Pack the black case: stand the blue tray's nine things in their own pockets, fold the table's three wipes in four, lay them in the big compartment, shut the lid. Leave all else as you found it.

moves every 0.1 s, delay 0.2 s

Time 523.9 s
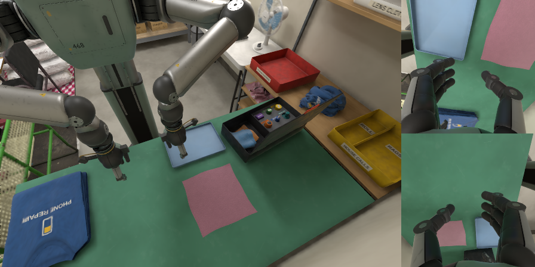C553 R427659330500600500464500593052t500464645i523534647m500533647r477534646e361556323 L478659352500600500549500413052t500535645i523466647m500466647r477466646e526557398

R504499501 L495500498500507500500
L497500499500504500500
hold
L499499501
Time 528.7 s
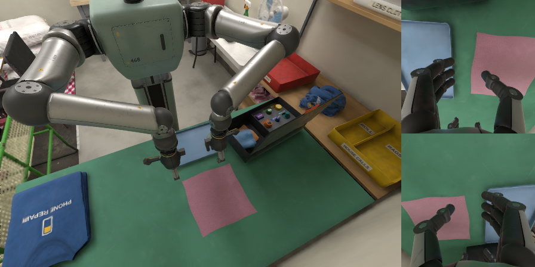C553 R473676338500600500464500593052t500464645i523534647m500533647r477534646e406574331 L518676357500600500536500407052t500535645i523466647m500466647r477466646e566574402

R509502482 L508503482
R511503478501500500500 L510503477
R512504475 L512503474500500500500
R512503476 L512503474
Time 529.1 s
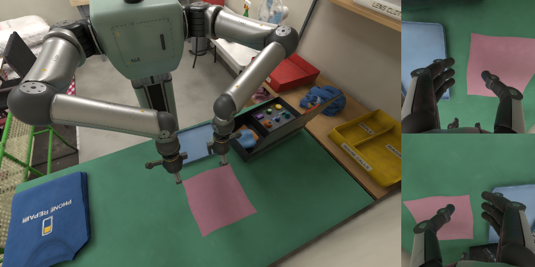C553 R475677333500600500464500593052t500464645i523534647m500534647r477534646e409574331 L521677352500600501536501407052t500535645i523466647m500466647r477466646e565575401

R512503477500500500500 L512503475500500500500
R512503476 L512504476
R513505478500500500500 L513505477500499500500
R515507481 L514507479
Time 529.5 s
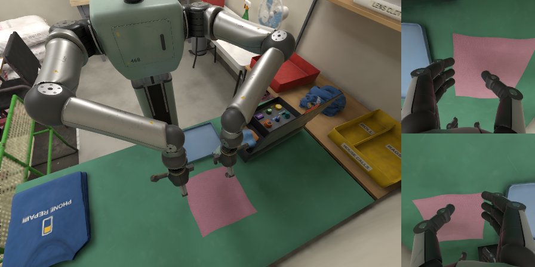C553 R482679322499600502464498593052t500464645i523534647m500534647r477534646e416576333 L527679340500600501536501407052t500535645i523466647m500466647r477466646e561576397

R517510485 L516510482500500500500
R518513487 L518513485
R517513489 L518513489
R515512492 L516512491
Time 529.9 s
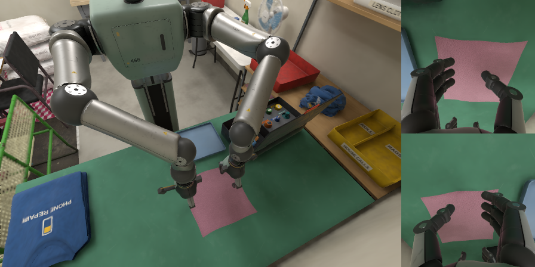C553 R489683313499600502464498593052t500464645i523534647m500534647r477534646e426580337 L534683331499600502536502407052t500535645i523466647m500466647r477466646e557579392

R511508495 L511509493
R507506497 L507505495
R502502498 L503501498
hold
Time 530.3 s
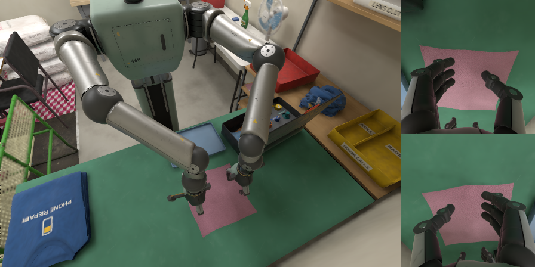C553 R496688309499600502464498593052t500464645i523534647m500534647r477534646e437586343 L542689327499600502536502407052t500535645i523466647m500466647r477466646e554583390

hold
hold
hold
hold
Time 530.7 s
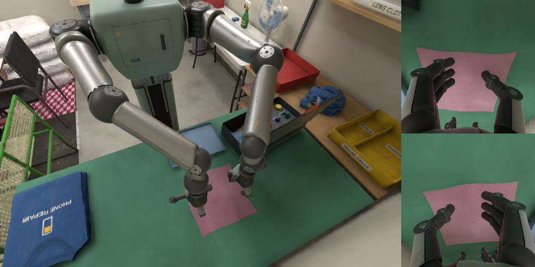C553 R497689309499600502464498593052t500464645i523534647m500534647r477534646e439587345 L543689326499600502536502407052t500535645i523466647m500466647r477466646e553583390

R498499502
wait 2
R498503502 L499503501
R497507503 L499507502
R497512503 L499511502
R496514502 L498513501
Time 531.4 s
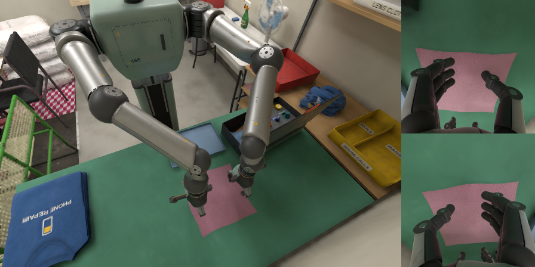C553 R497691309499600502464498593052t500464645i523534647m500534647r477534646e439588345 L543691326499600502536502407052t500535645i523466647m500466647r477466646e553584390

R497516502 L498515501e492509496
R497515501 L499515502e492508496
R498511502 L499510501
R498507502 L499507501
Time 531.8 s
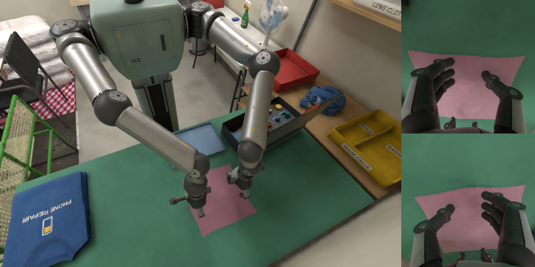C553 R496698309499600502464498593052t500464645i523534647m500534647r477534646e440593346 L543698326499600502536502407052t500535645i523466647m500466647r477466646e551587389

R498503502
hold
hold
L499499501
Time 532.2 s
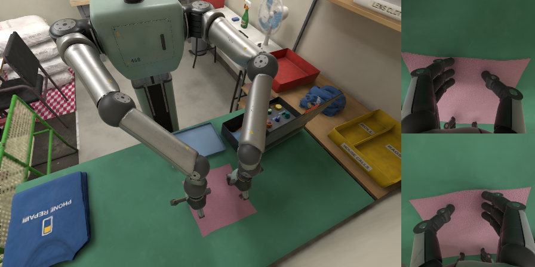C553 R497700309499600502464498593052t500464645i523534647m500534647r477534646e441595347 L543700326499600502536502407052t500535645i523466647m500466647r477466646e551589388

R498500501 L499501501
R498501501 L498502501
R498502502 L498502502
R498502502 L499502502
R498501502 L499503502t500501500
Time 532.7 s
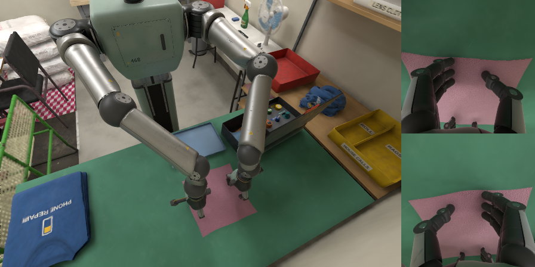C553 R497701309499600502464498593052t500464645i523534647m500534647r477534646e441595347 L543700326499600502536502407051t500535645i523466647m500466647r477466646e550589388

R498501501
R498502501 Li500500499
R498502501
hold
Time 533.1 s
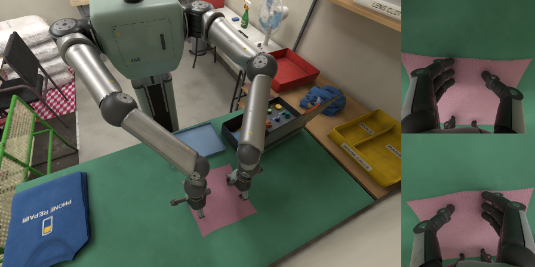C553 R497702309499600502464498593051t500465645i523534647m500534647r477534646e442596348 L543701326500600501536501407052t500535645i523466647m500466647r477466646e551590388

hold
Rt500499500
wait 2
Rt500503500i500496500m500496500r500497500 Lt500497500i500503500m500503500r500503500
R498502502t500505500i500495500m500495500r500495500 Lt500495500i500505500m500505500r500505500
hold
Rm500495500r500495500 Li500505500m500505500r500505500
Rt500500501i500495500m500495500r500495500 Lt500499500i500504500m500505500r500505500
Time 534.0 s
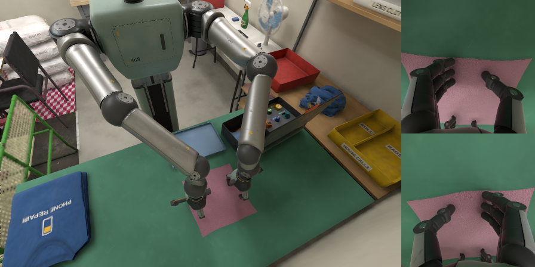C553 R497702309499600501464498593049t500466645i523534647m500532647r477532646e442597348 L543701326500600501536501407050t500535645i523468646m500467647r477468646e551590388

Rt500499500i500495500m500495500r500495500 Lt500501500i500504500m500505500r500505500
Rm500495500r500495500 L499503502i500504500m500505500r500505500
R497502502i500495500m500495500r500495500 L499503502i500504500m500505500r500505500
Ri500494500m500495500r500495500 Li500504500m500506500r500505500
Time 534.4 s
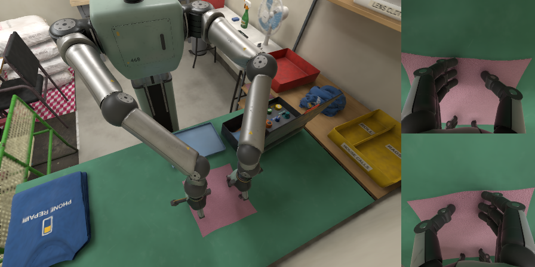C553 R497702309499600501464499593043t500466645i523533647m500526647r477526646e442596348 L543701326500600501536501407045t500534645i523473646m500471647r477474646e551590388

Rm500495500r500495500 Li500504500r500505500
Rm500495500r500495500 Li500504500m500502499r500505500
Ri500499499m500495500r500495500 L499502501i500504500m500501499r500504500
Rm500495500r500495500 Li500504500r500505500
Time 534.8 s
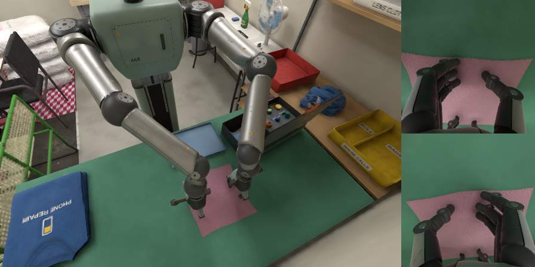C553 R497702310499600502464498593039t500464645i523531647m500521647r477521646e442597348 L543701326500600501536502407045t500535645i523477646m500472647r477479646e550590388

Rm500495500r500495500 Li500504500r500505500
Rm500495500r500495500 L499502502i500504500
Ri500500501m500494499r500495500 Li500504500r500505500
Rm500499499r500495500 Li500504500r500505499
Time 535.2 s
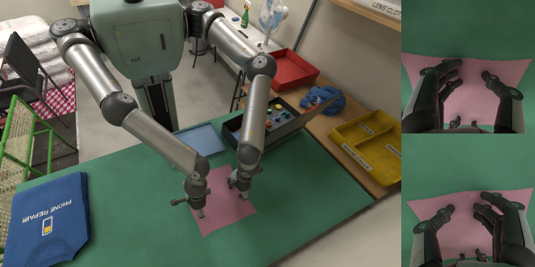C553 R497702309499600502464498593035t500465645i523531646m500517647r477515646e442596348 L543701326500600501536501407044t500535644i523481646m500474646r477484647e550590388

Rr500495500 L499503501i500504500r500506499
Rr500495500 L499503501500500500500i500504500r500501499
Rr500495500 Li500504500
Rr500495500 L499502501i500505500
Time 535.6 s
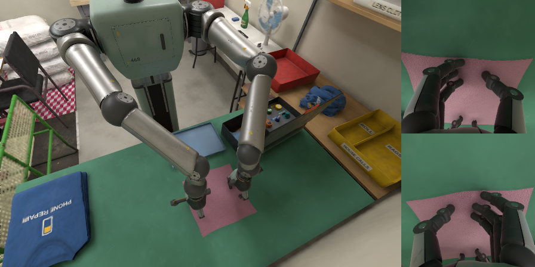C553 R497702309499600502464498593033t500465645i523531647m500515646r477510647e442597348 L543701326499600501536502407044t500535645i523486646m500474646r477485647e550590388

R498503501r500495500 Lr500499500
Rr500495500 Lt500495500i500502499m500501500r500501500
R498502501t500502500i500498499r500498499 Lt500490499i500504498m500504500r500504499
Rt500508499i500495499m500497499r500496498 Lt500486497i500506497m500506499r500507498
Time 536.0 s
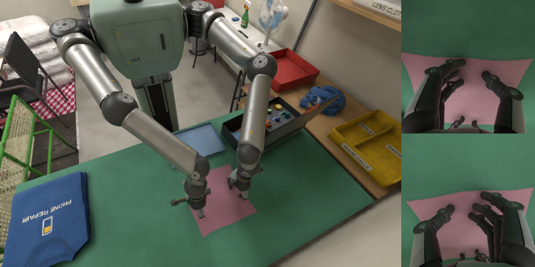C553 R497702309499600502464498593033t500465645i523531647m500515646r477505647e442597349 L542701326500600501537501407044t500536645i523487647m500474646r477486646e551590388

Rt500513498i500493499m500495499r500494497 Lt500487497i500506498m500506499
Rt500514497i500493499m500494498r500493497 L499503503t500488498i500505499m500506499r500505499
Ri500492499m500495499 Lt500491498i500504499m500506499r500504499
Rt500510498i500491499m500495499r500495499 Lt500493499i500504500m500506500r500504500
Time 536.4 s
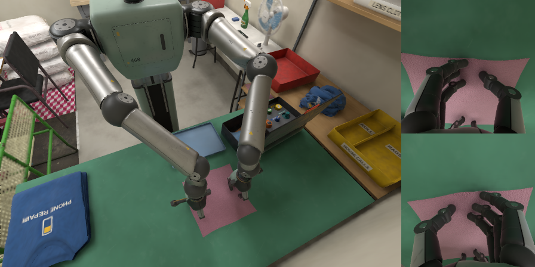C553 R497702309500600502464498593028t500468644i523530646m500514646r477502646e442597348 L543701326500600501536501407033t500528643i523492645m500477646r477491645e551590388

Rt500506499i500492499m500495499r500495499 Lt500494499i500504500m500507500r500504500
Rt500495503i500501501m500503502r500504503 Lt500495499i500504500m500507499r500504500
R499499501500500500500t500497503m500501502r500504503 L499499500t500496499i500504499m500507499r500504499
Rt500499503i500503501m500500503 Lt500496500i500504500m500508499r500504500
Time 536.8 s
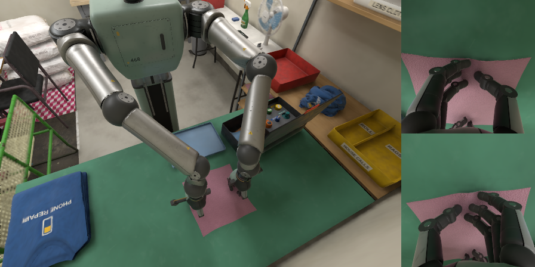C553 R496702310499600502464498593010t500480642i523525646m500508644r477496644e443597349 L542701326499600502536502407022t500519642i523497644m500480645r477495644e550590388

Rt500502501m500497501 Lt500496500i500504500r500504500
R498500502t500503501m500495500 Li500503500m500505500
Rt500504500m500494499 Lt500496499i500504499m500506499r500504499
Rt500505500m500494499 Lt500495499m500506499
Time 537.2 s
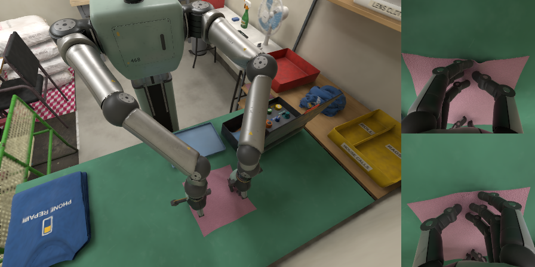C553 R497702309499600502464498593013t500479645i523527647m500509647r477500647e443597349 L542701326499600502536502407013t500516642i523501644m500485645r477499644e551590388

Rt500505500m500499499 Li500503500r500503500
R498499500t500505500 L500499501t500495499
R498497501t500505500 L500498501t500495499i500502500m500504500r500502500
R498495501t500505500 L500496502r500503500
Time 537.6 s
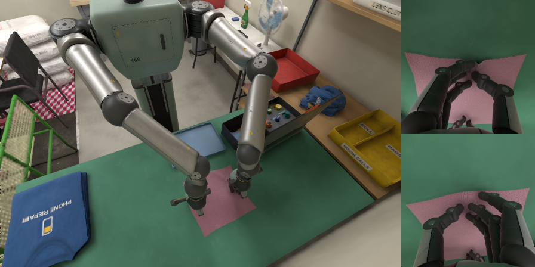C553 R497701310499600502464498593006t500483645i523528647m500506647r477500647e443597349 L542701326499600501536502407007t500514642i523504644m500490645r477503644e551590388

R498494502t500505500 L499495502t500496499m500503500
Rt500505500 L499495501m500504499
R498498502t500505500 Lt500497499
Rt500503500i500499500r500504500
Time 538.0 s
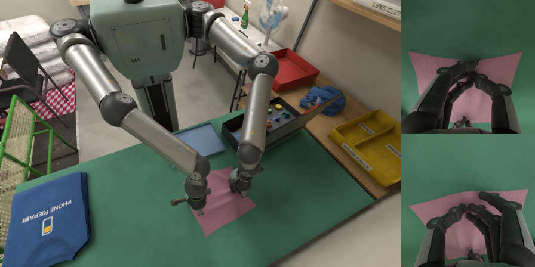C553 R497700309499600502464498593000t500489645i523528647m500507646r477500647e442595348 L543699326499600501536502407000t500510641i523506644m500492645r477506644e551589389

Rt500504498i500496499m500497499r500501499
Rt500502500i500497500m500498500r500503500
Rt500502500i500495500m500497500r500502500
Ri500496500
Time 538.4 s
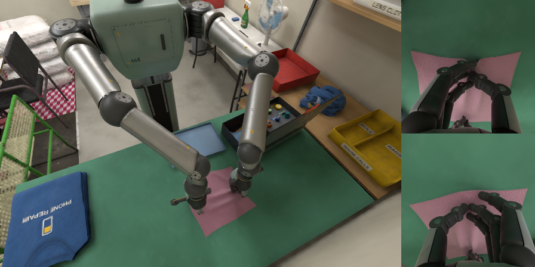C553 R497700309499600502464498593000t500492645i523527647m500507646r477502647e442595348 L543699326499600501536502407000t500509641i523506644m500492645r477506644e551588389

R497499502t500502500i500495500
Ri500495500
Ri500495500m500497499
Ri500495500
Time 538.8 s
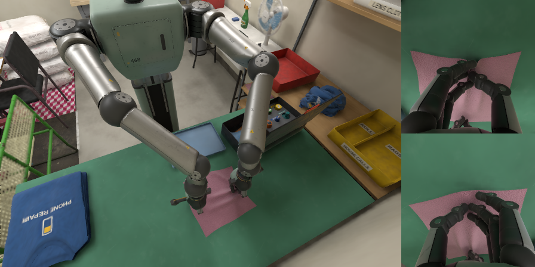C553 R497700310499600502464498593000t500492646i523522647m500507647r477504647e441595347 L543699326499600501536502407000t500509641i523506644m500492645r477507644e551588389

Ri500495500
Rt500498499i500491500m500501499r500505500 Lt500498500i500499500m500503499r500499500
Rt500494499i500496500m500505499r500508500 Lt500509503i500486504m500492502r500486504
Rt500491499i500501500m500508499r500511500 Lt500529505i500467506m500475503r500467505
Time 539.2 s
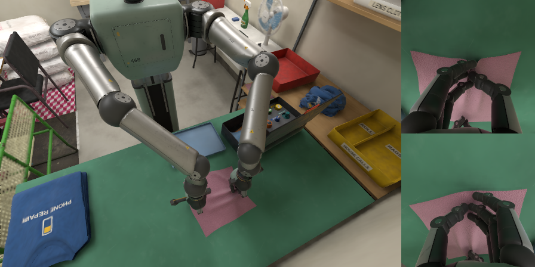C553 R497700310499600502464498593000t500492646i523516647m500507647r477504647e441595347 L543699326499600501536502407000t500509641i523506644m500492645r477507644e551588389

Rt500488500i500507500m500511500r500512500 Lt500537505i500446503m500459502r500446503
Rt500487500i500510500m500512500r500513500 Lt500537502m500466501r500452500
Rt500487500i500512500m500512500r500513500 Lt500526499i500471498m500478499r500469498
Rt500487500i500512500m500512500r500513500 Li500486497m500488498r500485497
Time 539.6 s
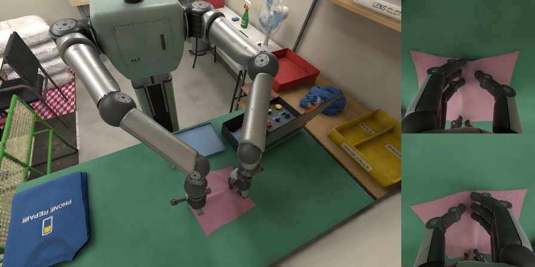C553 R496700310499600502464498593011t500485645i523514647m500514646r477513646e441595347 L542699326499600501536502407037t500528646i523479649m500473648r477480649e551588389

Rt500487500i500512500m500512500r500512500 Lr500495499
Rt500487500i500512500m500513500r500512500
Rt500487500i500512500m500513500r500512500 Li500498500
Rt500487500i500512500m500512500r500512500
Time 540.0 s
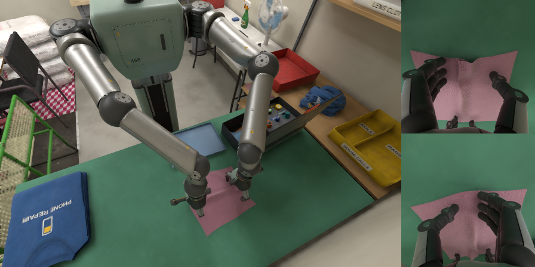C553 R497700310499600502464498593039t500471645i523528647m500528647r477528647e441595347 L543699326499600501536502407085t500552645i523450647m500450647r477449647e551588389

Rt500487500i500513500m500512500r500512500
Rt500487500i500513500m500512500r500512500
Rt500489500i500510500m500510500r500510500
hold
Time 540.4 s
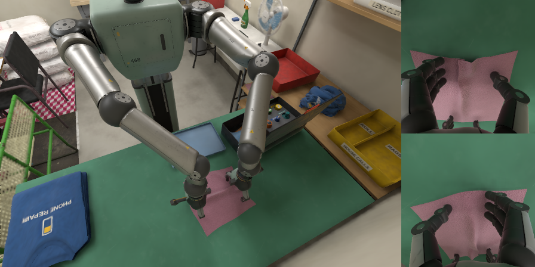C553 R497700310499600502464498593071t500455645i523544647m500544647r477543647e441595347 L543699326499600501536502407088t500553645i523448647m500448647r477448647e551588389

hold
hold
hold
hold
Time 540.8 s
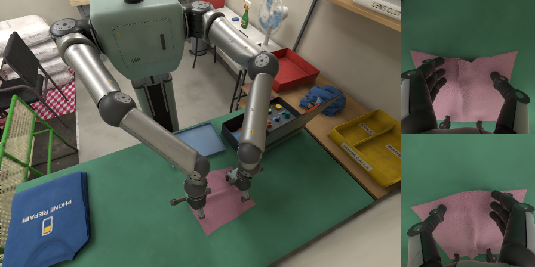C553 R497700310499600502464498593087t500447645i523551647m500551647r477551647e441595347 L543699326499600501536502407088t500553645i523448647m500448647r477448647e551588389

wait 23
R498500501 L499500501
R498502501 L499502501
R498503502 L498504502
L498504502
R497500501 L499503501
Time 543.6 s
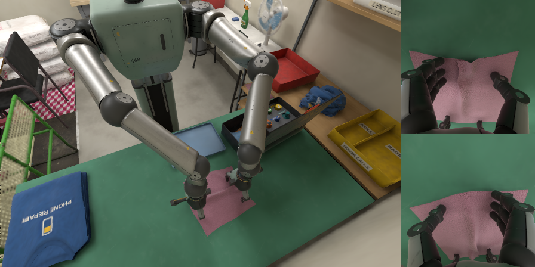C553 R497701310499600502464498593087t500447645i523551647m500551647r477551647e442596348 L542700326499600501536502407088t500554645i523448647m500448647r477448647e551589389

R498500501 L499503501
L499502501
R498501502
L499501501
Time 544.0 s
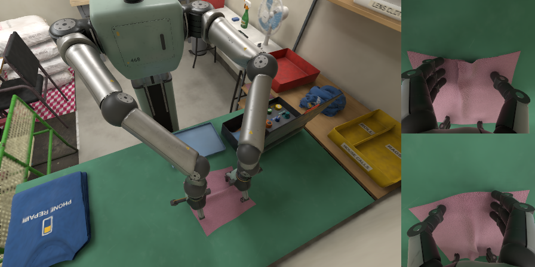C553 R496701310499600502464498593087t500447645i523551647m500551647r477551647e442596348 L542701326500600501536501407088t500553645i523448647m500448646r477448647e551590389

Li500501500
R498501501
Ri500501500
Rt500499499 Lt500501501
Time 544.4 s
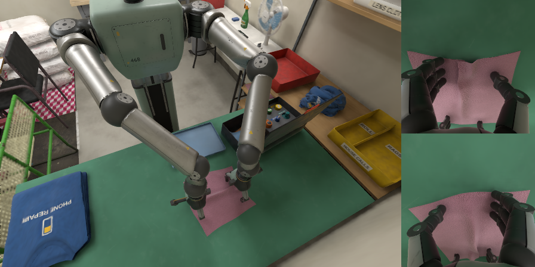C553 R496702309499600502464498593087t500447645i523551647m500551647r477551647e442596348 L542701326500600501536501407088t500553645i523448647m500448646r477448647e551590388

hold
Lr500500499
Rt500504500i500497500m500497500r500497500 Lt500505500i500497500m500497500r500497499
Rt500505501i500496500m500495500r500495500 Lt500509500i500493500m500493500r500493500
R498501502 Lt500515499i500490500m500490500r500490500
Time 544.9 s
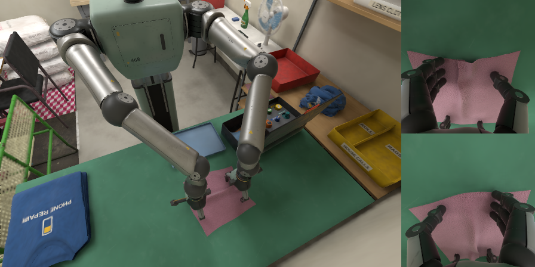C553 R496702309499600502464498593087t500447644i523552647m500551647r477551647e442597349 L542701326500600501536501407088t500553645i523448647m500448646r477448646e551590389

Ri500495500m500495500r500495500 Lt500519498i500488500m500488500r500489500
Ri500495500m500495500r500495500 Lt500520497i500489500m500489500r500490500
Rt500504500i500495500 Lt500515497m500493500
Rt500505500i500495500 L500500500t500512497i500497500
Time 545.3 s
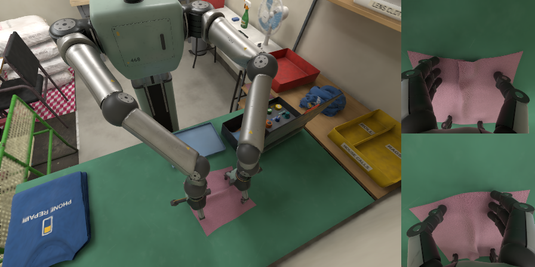C553 R497702309499600501464498593081t500448645i523549647m500547647r477546647e442597349 L542701326500600501536501407109t500563645i523437647m500437647r477437646e551590389

Rt500506500i500495500 L500500501t500505498
L500501501t500503499
Rt500502500i500499500m500499500r500499500 Lt500501500
Rt500507500i500497500m500497500r500497500 Lt500499501
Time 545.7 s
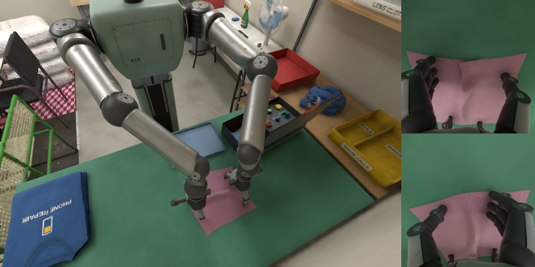C553 R497702309499600502464498593078t500450645i523546646m500545647r477544647e442597349 L542701326499600501536501407125t500574643i523432647m500432647r477432646e551590388

Rt500512500i500495500m500494500r500494500 L499501501t500498501
Rt500516500i500492500m500492500r500492500 Lt500497501
Rt500515500m500492500r500493500 Lt500497501
R497502503t500512499i500493499m500494499r500494499 Lt500496502m500501500
Ri500495500m500495500r500495500 Lt500495502
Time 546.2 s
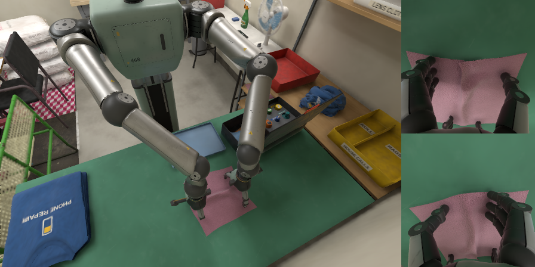C553 R497702309499600501464498593066t500456645i523541646m500540647r477539647e442597349 L542701326499600501536501407125t500574643i523432647m500431647r477432646e551590388

R497501504t500506500 L499502502i500501500
R497501504t500504500i500497500 Lt500494502
Ri500497500m500498500r500498500 L499501502t500493502
hold
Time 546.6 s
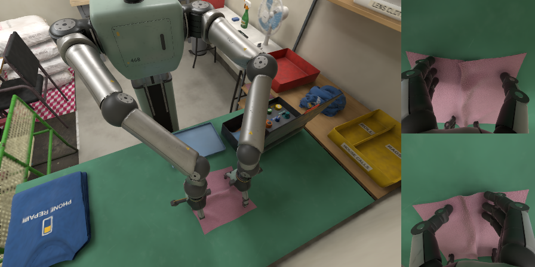C553 R497702309499600501464499593056t500461644i523537646m500535646r477534646e442596348 L542701326500600501536501407124t500573644i523431646m500431646r477432646e551590388

Rt500502500 Lt500492502
Li500502500
Rt500501500 Lt500492502m500502500
Lt500493502
Ri500499500
L499502503t500493502
Lm500500501
Rt500501500 Li500500501
Lt500493503
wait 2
R497500502 L499501503t500494502i500499500
R498498501 L499499503502500501500
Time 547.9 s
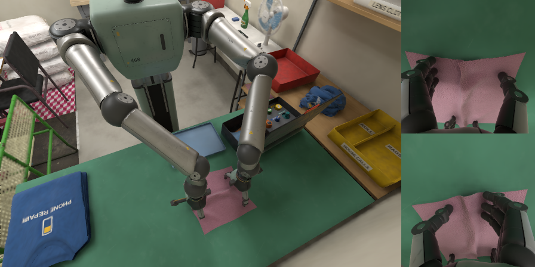C553 R497702309499600501464498593054t500461645i523536646m500533646r477533646e442596348 L542701326500600500536500407119t500569645i523433647m500433647r477432646e551590389

R498497500 L499498503503500501500
R498496500 L499497503t500495501m500499500
L499497503
Rt500498500i500503500m500505500r500506500 Lt500498500
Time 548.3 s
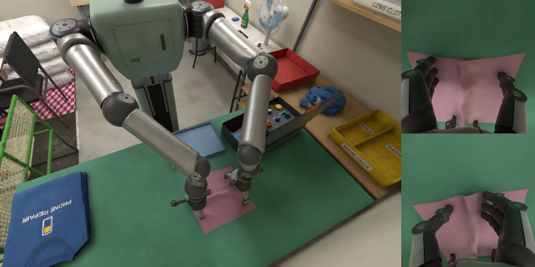C553 R497701309499600502464498593054t500462645i523535646m500533646r477532646e443596349 L543700326499600502536502407118t500568646i523432647m500433647r477432646e551590388

Rt500495500i500507500m500509500r500509500
Rt500493500i500508500m500510500r500510500 Lt500503499
Lt500504498
Rt500501500i500499500m500499500r500499500 Lt500503499i500499500m500499500
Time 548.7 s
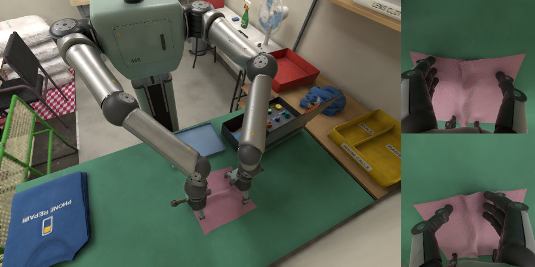C553 R497701309499600502464498593061t500460645i523539646m500538646r477538647e443596349 L543700326499600503536503407116t500565646i523432647m500432647r477432646e551589388

R498498502t500506500i500494500m500494500r500494500 Lt500498499i500503499m500503499r500504500
Rt500510500i500491500m500490500r500490500 Lt500494500i500507500m500506500r500508500
Rt500512500i500489500m500489500r500489500 Lt500491500i500510500m500510500r500510500
Rt500502500i500499500m500499500r500499500 Lt500491500i500510500m500510500r500511500
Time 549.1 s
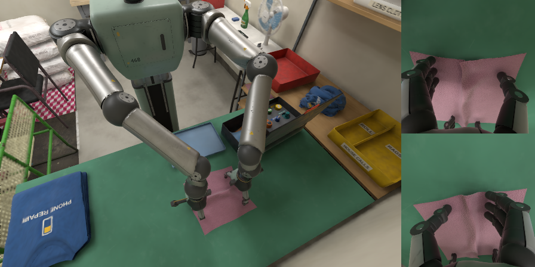C553 R497701309499600502464498593062t500460645i523539646m500539646r477538647e443596349 L543700326499600503536503407116t500567645i523433647m500433647r477434647e550589388

Rt500506499i500497500m500497500r500497500 Lt500493500i500511500m500511500r500511500
Rt500501500i500498500m500498500r500498500 Lt500494500i500511500m500511500r500512500
Rt500504500i500495500m500495500r500495500 Lt500495500i500512500m500511500r500512500
Rt500500501i500499500m500499500r500499500 Lt500494500i500512500m500511500r500512500
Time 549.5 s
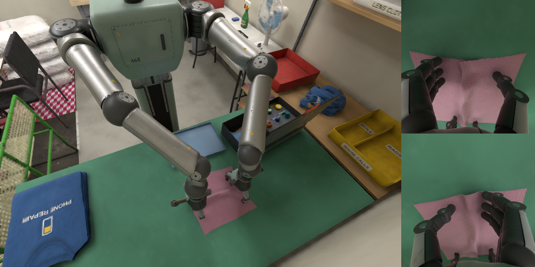C553 R497701309499600502464498593048t500467644i523533646m500532647r477532647e443596349 L543700326499600503536503407092t500557645i523447647m500447647r477449647e550589388

Rt500505500i500498500m500498500r500498500 Lt500493499i500512500m500511500r500512500
Rt500501500 Lt500492499i500511500m500512500r500512500
Rt500503500i500498500m500498500r500498500 Lt500491500i500511500m500512500r500512500
Rt500507498i500495499m500495499r500495499 Lt500490500i500511500m500512500r500505500
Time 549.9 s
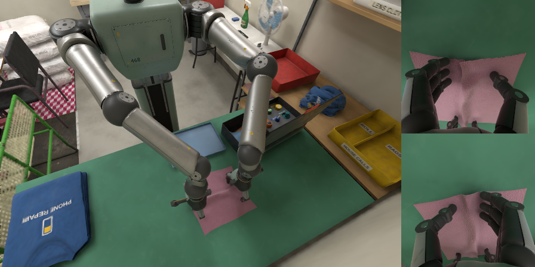C553 R497701309499600502464498593042t500470645i523530647m500530647r477529647e443596349 L543700326499600503536503407073t500550645i523461647m500460647r477463647e550589388

Rt500501500i500499500m500499500r500499500 Lt500490500i500505500m500505500r500505500
Rt500499500i500499500 Lt500490500i500505500m500505500r500504500
Lt500489500
Lt500496500i500501500m500501500r500501500
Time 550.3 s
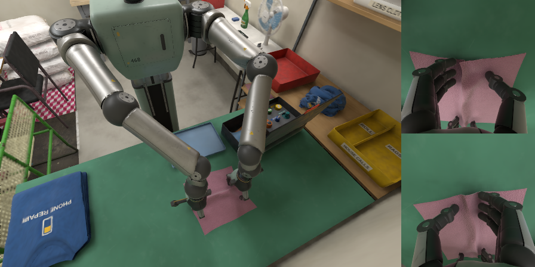C553 R497701309499600502464498593037t500473644i523527646m500527646r477527646e443596349 L543700326499600503536503407055t500541645i523469647m500469647r477469647e550589388

Lt500496499i500504499m500504499r500503499
Lt500499500i500501500m500501500r500501500
Lt500495500
Lt500498500i500501500m500501500
Lt500493499i500504499m500504499r500503499
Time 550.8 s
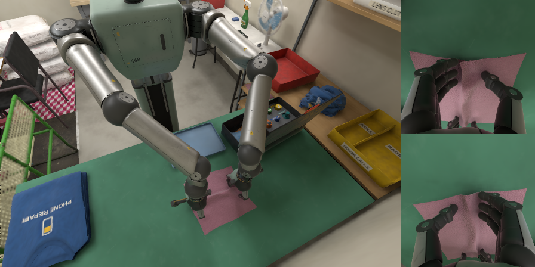C553 R497701309499600502464498593040t500471645i523528646m500528646r477527647e443596349 L543700326499600503536503407044t500534645i523472647m500472647r477473646e550589388

Lt500499500i500499500m500500499r500499500
Lt500498500i500501500m500501500r500501500
Li500498501m500498501r500498501
Li500499500
Lm500499500r500499500
